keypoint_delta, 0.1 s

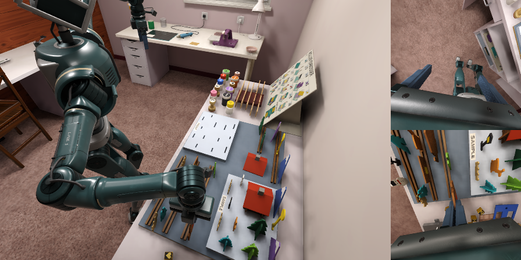R -7 591 216, 1 100 0, 96 -1 -26, 3. L -281 400 1070, 0 100 0, 41 0 -91, 110. Base. Camera 1601, 0 71 71, 100 0 0

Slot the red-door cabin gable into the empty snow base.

R508473533503500500495501502 L500500500 B500500500
